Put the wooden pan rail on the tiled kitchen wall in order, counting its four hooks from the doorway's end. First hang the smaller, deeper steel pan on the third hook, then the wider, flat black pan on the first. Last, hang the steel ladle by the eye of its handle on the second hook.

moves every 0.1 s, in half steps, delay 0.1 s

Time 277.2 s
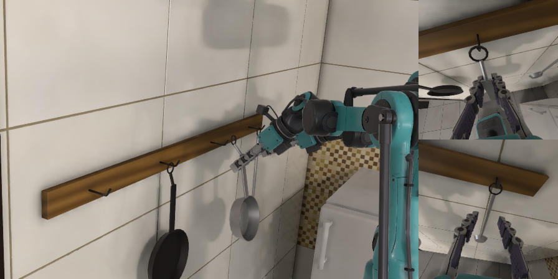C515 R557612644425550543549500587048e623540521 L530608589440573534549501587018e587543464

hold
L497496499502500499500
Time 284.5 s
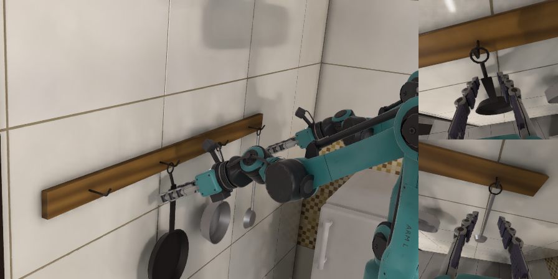C515 R557612644425550543549500587048e623540521 L486616543424550543549500587042e591540440

L501498497500500500476
hold
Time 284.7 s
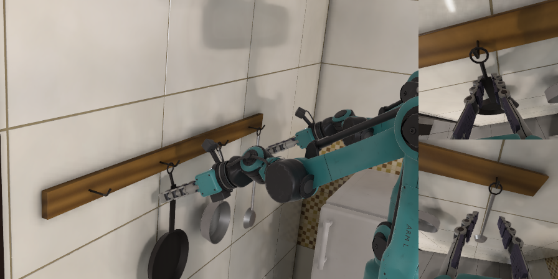C515 R557612644425550543549500587048e623540521 L486616543425550543549500587019e591540440

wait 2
L504494495499500498500
L506492494498500497500
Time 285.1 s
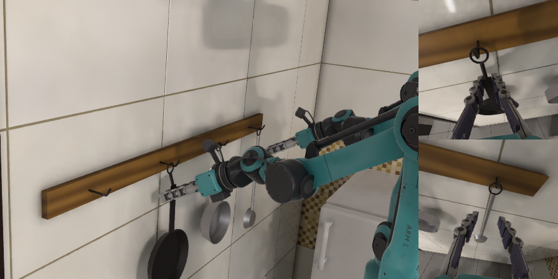C515 R557612644425550543549500587048e623540521 L486616543424550543549500587018e591540440

L509486492496500493500
L515482490495500492500
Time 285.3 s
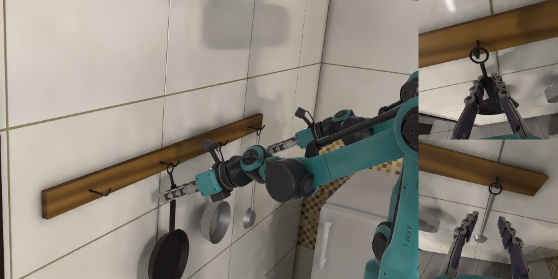C515 R557612644425550543549500587048e623540521 L487616543425551542549500587018e591540440

L525478484493500490500
L531478482496500491500
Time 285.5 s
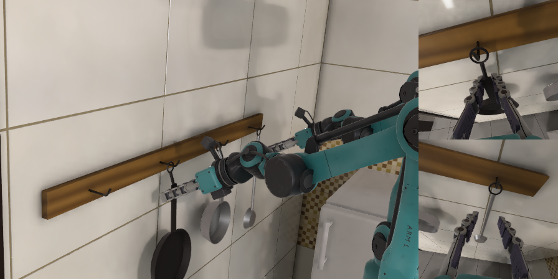C515 R557612644425550543549500587048e623540521 L487615543426554541549500587018e592540439

L532472479497500492500
L531468478
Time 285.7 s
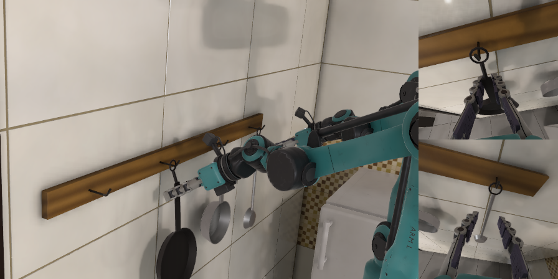C515 R557612644425550543549500587048e623540521 L490613541428557540549500587018e594540436

L532466472499500498500
L530468461
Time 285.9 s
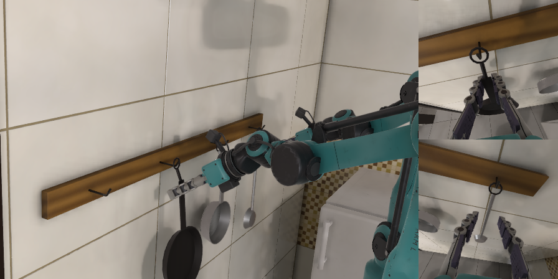C515 R557612644425550543549500587048e623540521 L492611540430559540549500587018e596540433

L514476441
L491482420
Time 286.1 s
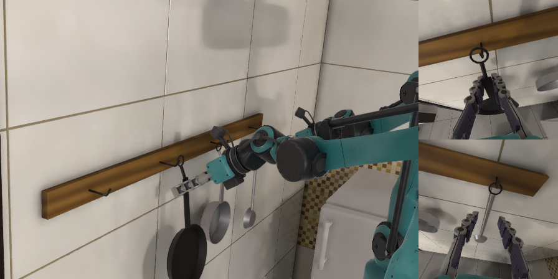C515 R557612644425550543549500587048e623540521 L495609537430559540549500587018e599540430

L464488402
L447494389
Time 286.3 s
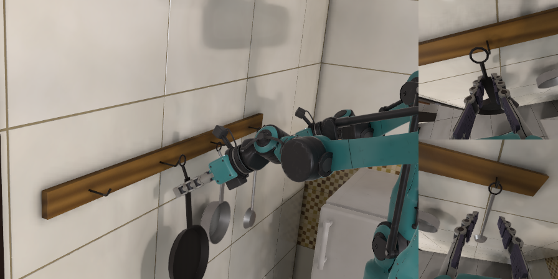C515 R557612644425550543549500587048e623540521 L495607532430559540549500587018e603541426

L436496384
L434496381
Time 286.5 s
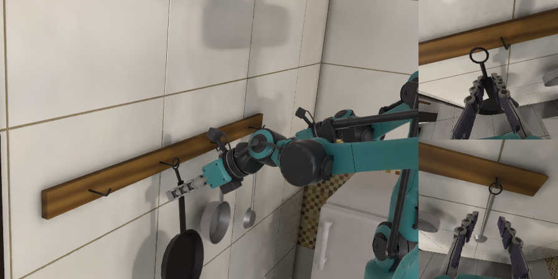C515 R557612644424550543549500587048e623540521 L490607523430559541550499587018e607542424

L434496381
L434496381
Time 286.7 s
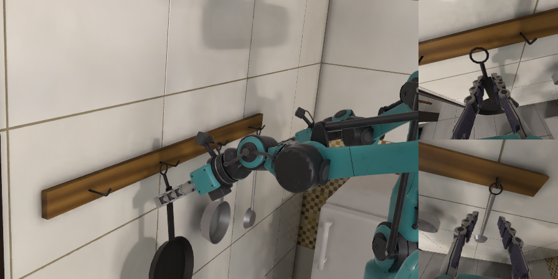C515 R557612644425550543549500587048e623540521 L485608514430559541550499587018e611543425

L434498385
L437498393
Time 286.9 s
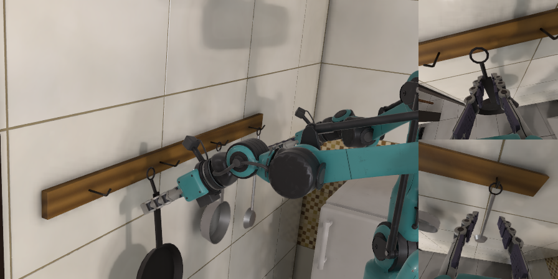C515 R557612644425550543549500587048e623540521 L479608504430559541550499587018e613543427

L445498409498498501500
L456496426
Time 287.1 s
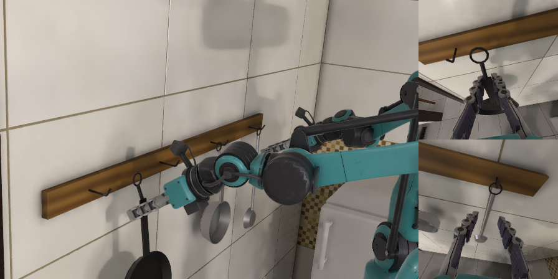C515 R557612644425550543549500587048e623540521 L473608495430559541550499587018e613543431

L472496447
L484496465
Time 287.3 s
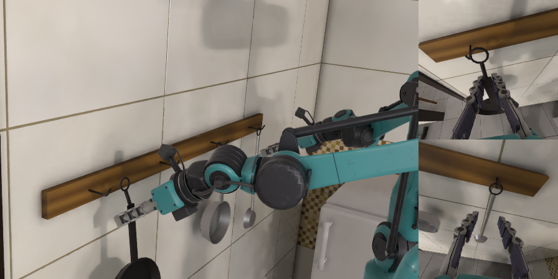C515 R557612644425550543549500587048e623540521 L469608488430558540550500587018e612542433

hold
hold
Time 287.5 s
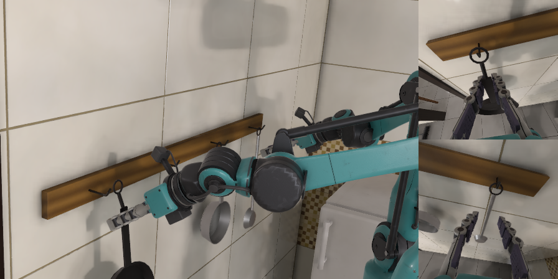C515 R557612644425550543549500587048e623540521 L467608485430559540549500587018e611542435

hold
hold
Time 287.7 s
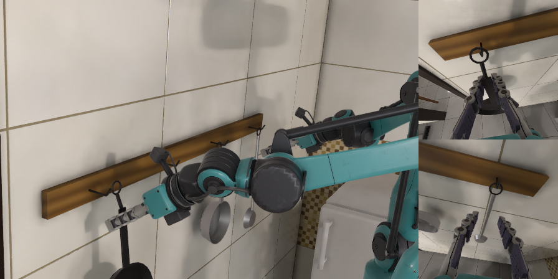C515 R557612644425550543549500587048e623540521 L466608484429559540549500587018e610542435

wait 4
R500498500500500500497 L500496500
R492500503500500500493 L495500503
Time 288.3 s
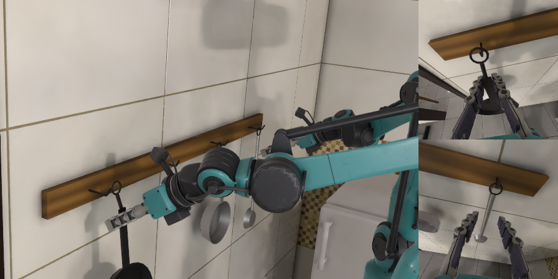C515 R557612644425550543549500587048e623540521 L466608484429559540549500587018e610542435

R481502510 L486504507
R468506516500500500494 L481508510
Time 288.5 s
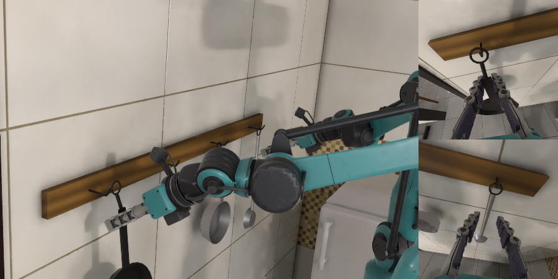C515 R557612644425550543549500587041e623540522 L466608485429558540549500587018e610541435

R461508521 L479512511
R458510523 L481518510500500500500
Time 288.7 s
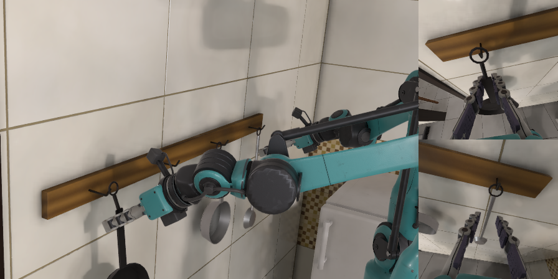C515 R554612645425550543549500587035e623540524 L464609485429558540549500587018e607541435

R464508521500500500497 L482518509501500502500
R471504514500500500496 L482514509502500503500
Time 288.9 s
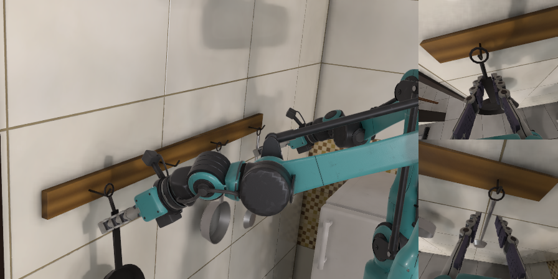C515 R550614648425550543549500587035e622540527 L462611487429558540549500587018e604540436

R481502510 L479508511504500507500
R487498506500500500469 L476504511505500508500
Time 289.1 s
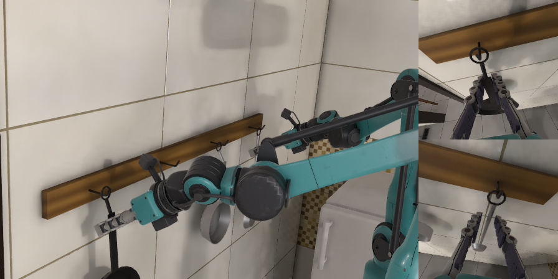C515 R547615650425550542549500587031e621540530 L460613488429557540549500587018e601540437

R494498502 L479504509505500511500
L486506504504500509500
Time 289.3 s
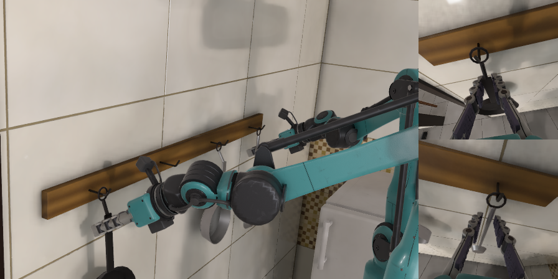C515 R546615650425550543549500587020e620540532 L458614489427555541549500587018e599540437

L494506502504500507500
L497504499
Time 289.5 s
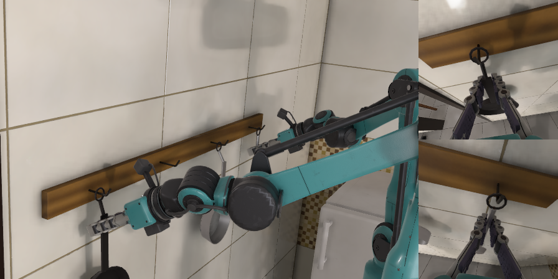C515 R545615651425550542549500587007e620540532 L456615490425552542549500587018e596540438

L499502498501500502500
L501498497
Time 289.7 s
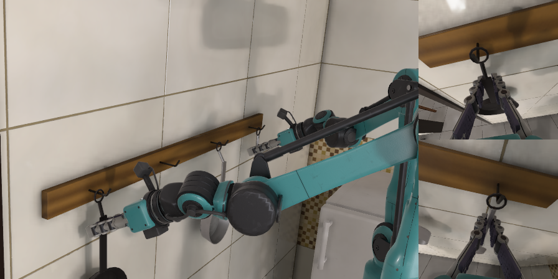C515 R545615651425550542549500587007e620540532 L455616491425550543549500587018e595540438

hold
hold
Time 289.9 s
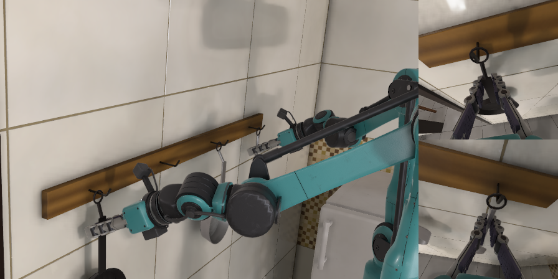C515 R545615651425550542549500587007e620540532 L455616491425550542549500587018e594540439

R504494495500500500500 L503496498501500502540
R507492493498500497500
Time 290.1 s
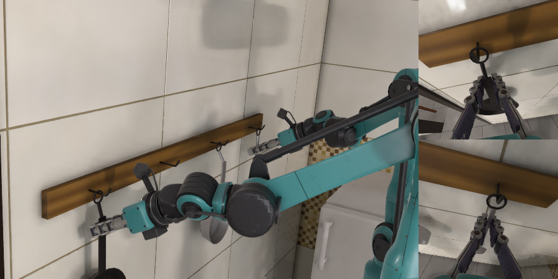C515 R545615651425551542549500587007e620540532 L455616491425550542549500587018e594540439

R511488491495500492500
R514486488491500487500
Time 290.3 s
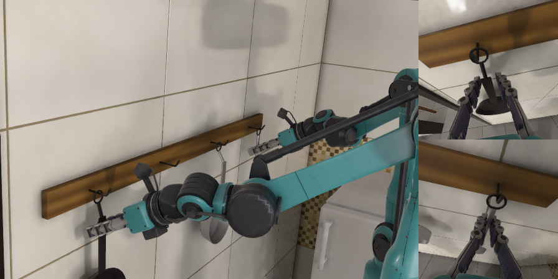C515 R546615650425552542549500587007e620540531 L455616491424549543549500587049e594540439

R517486486491500482500
R521488484490500481500 L504498495500500500503
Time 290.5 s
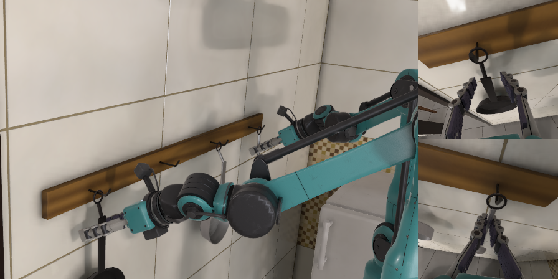C515 R547614650428556540549501587007e621540530 L455616491424549543549500587059e594540439

R523486485491500482500 L509496492
R525482484493500486500 L517494489500500500507
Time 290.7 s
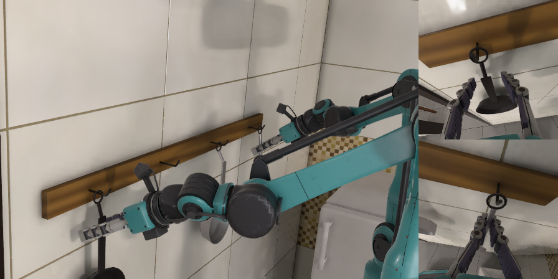C515 R548613649431562538549500587007e621540529 L455616491424549543549500587062e594540439

R528474481496500491500 L533490478
R529468479497502495500 L551486469500500500511
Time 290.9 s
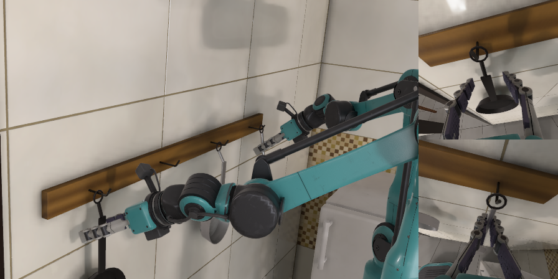C515 R550612648434566537549500587007e622540527 L457616490424549543549500587069e596540438

R531468468 L570482457
R528470451 L581480452500500500509
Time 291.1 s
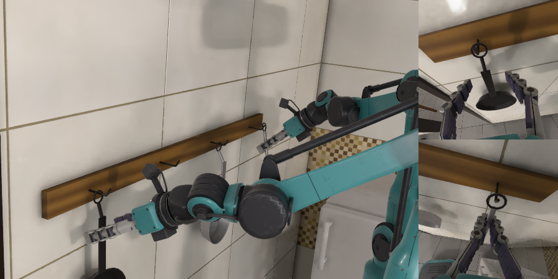C515 R552610646435567537549500587007e622540525 L461615488424550542549500587080e600540437

R507478431 L581480452
R479486413 L574482456
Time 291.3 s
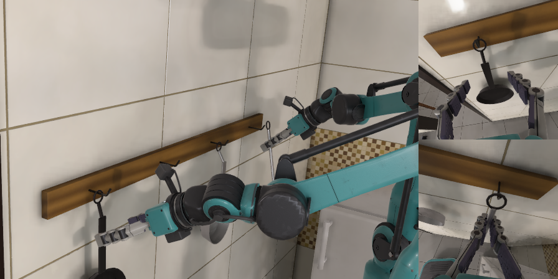C515 R555608642435567537550500587007e623540520 L468613484424550542549500587088e609541435

R454492396 L555486467
R440496386500498500500 L533492478
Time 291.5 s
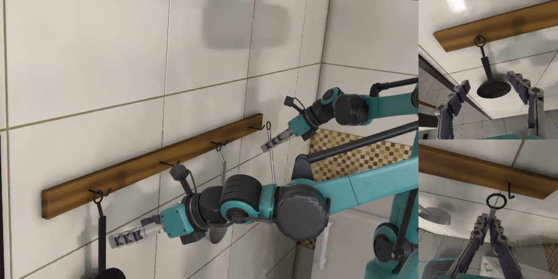C515 R553607635436567537550500587007e625540514 L474612480424550542549500587088e617543434

R434496381 L516494487
R434496381 L507496493500500500503
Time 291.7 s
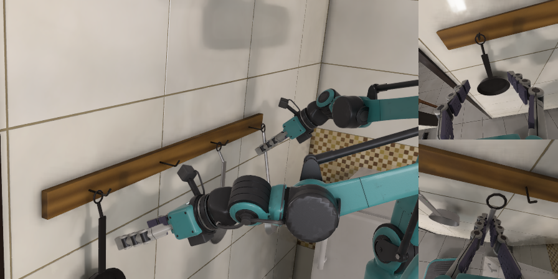C515 R547607625436567537550500587007e629541508 L477611479424550542549500587088e622545434

R436496380
R437496379
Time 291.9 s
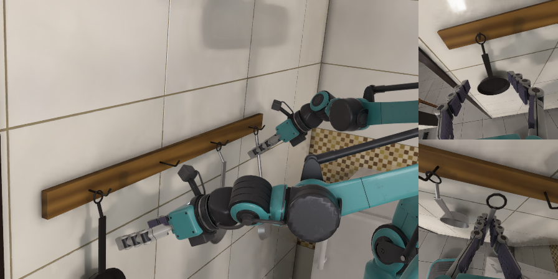C515 R541607615436567537550499587007e634543503 L477611478424550542549500587091e623546434

R437496379
R437496379
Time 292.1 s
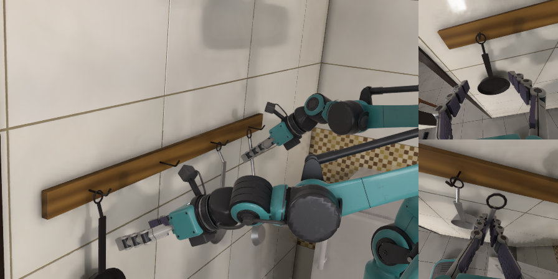C515 R536607605436567537550499587007e640544499 L477611478424550542549500587091e624546434

R436496380
R433496379
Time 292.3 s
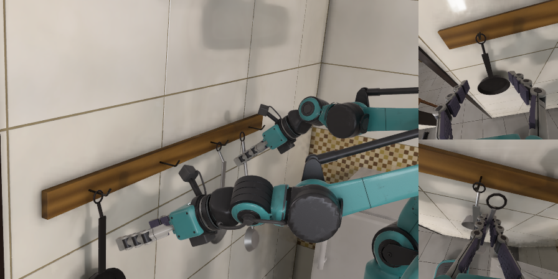C515 R530607595436567537550499587007e646546499 L477611478424550542549500587091e624546434

R433496379
R431498380
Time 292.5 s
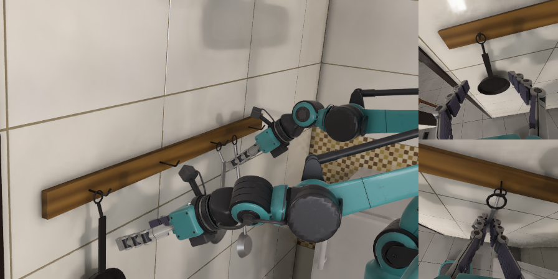C515 R524607585436567537550499587007e652547501 L477611478424550542549500587091e624546434

R432498382
R432498382
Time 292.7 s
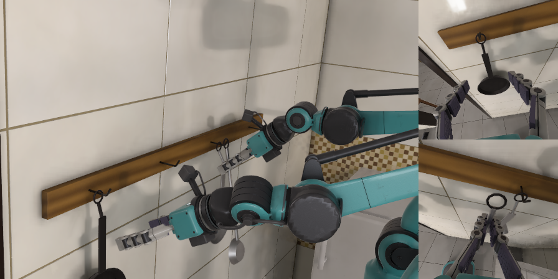C515 R519607575436567537550499587007e655547506 L477611478424550542549500587091e624546434

R432498382
R432498382
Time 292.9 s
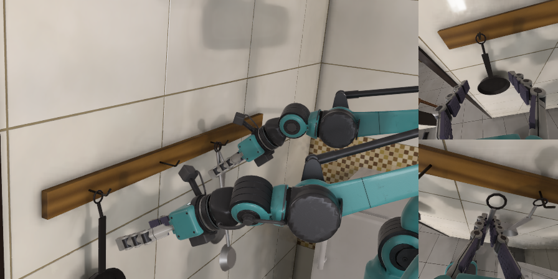C515 R513607565435567537550499587007e655547513 L477611478424550542549500587091e624546434

R433498386
R437498393
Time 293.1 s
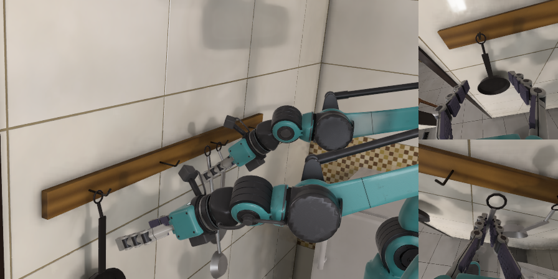C515 R507607556435566537550499587007e653545518 L477611478424550542549500587091e624546434

R447498408
R458498425
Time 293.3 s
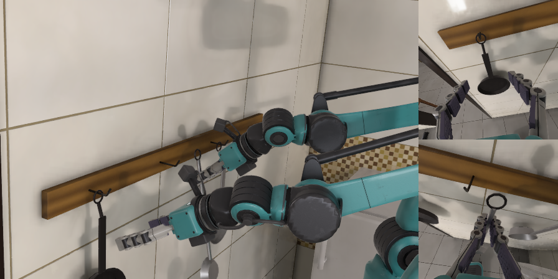C515 R501607547435566537550499587007e648543522 L477611478424550542549500587091e624546434

R473498448
R484498468
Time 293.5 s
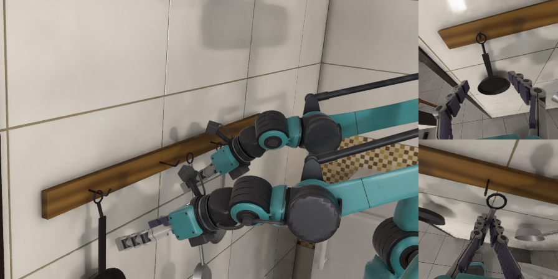C515 R497607540435567537549500587007e643542524 L477611478424550542549500587091e624546434

R495498484
hold
